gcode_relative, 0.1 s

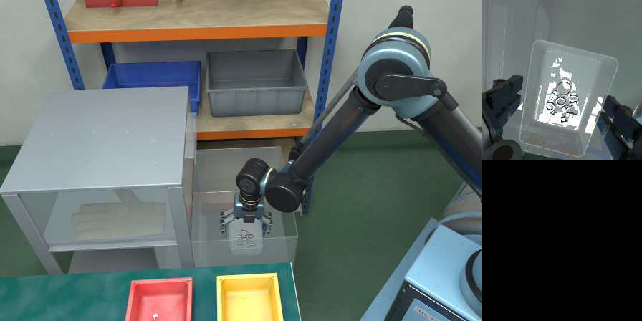R 451 -656 478, 4 -9 -100, -70 71 -9, 116. Camera 1043 -136 1513, -54 -49 -68, -67 75 -1

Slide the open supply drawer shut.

G91 G1 X-0.3 Y-0.2 Z2.3
